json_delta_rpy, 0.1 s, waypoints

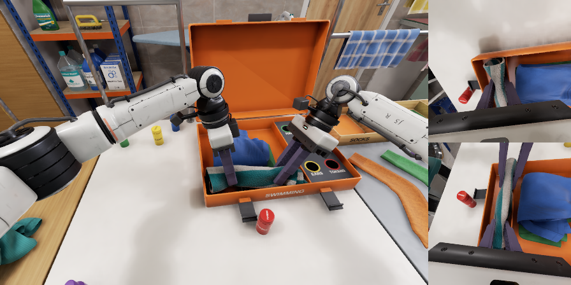R 475 -210 839, -21 47 -86, 97 3 -22, 23. L 480 -81 848, -19 -23 -96, 98 2 -20, 26. Base. Head -5 42. Camera 153 -7 1270, 74 -7 -67, -9 -100 0

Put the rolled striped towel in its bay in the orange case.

{"right": {"position": {"x": 0.2, "y": -0.5, "z": 0.2}, "rotation": {"roll": 0.1, "pitch": 0.0, "yaw": -0.2}, "grip": 0.17}, "left": {"position": {"x": -9.9, "y": 0.9, "z": -11.5}, "rotation": {"roll": 1.0, "pitch": 2.7, "yaw": -0.5}, "grip": 0.18}, "base": {"forward": -0.1, "left": 0.0, "turn_left": 0.0}, "head": {"pan": 0.5, "tilt": -0.4}}
